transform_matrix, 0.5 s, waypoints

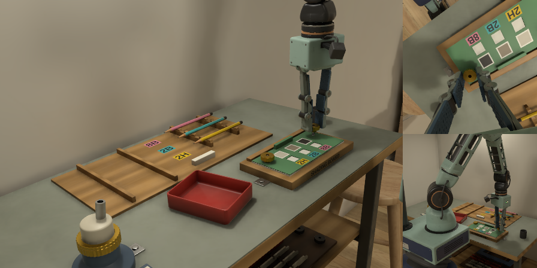R 379 -94 60, -1 0 -100, 29 96 0, 26. Base. Camera -62 663 396, 67 -63 -39, -70 -71 -6
matrix: -0.957 0.292 -0.010 0.379 0.292 0.957 0.000 -0.094 0.010 -0.003 -1.000 0.060; gripper: 0.026
base: 0.000 0.000 0.000

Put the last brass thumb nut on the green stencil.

matrix: -0.956 0.292 -0.010 0.379 0.292 0.956 0.000 -0.094 0.009 -0.003 -1.000 0.050; gripper: 0.014
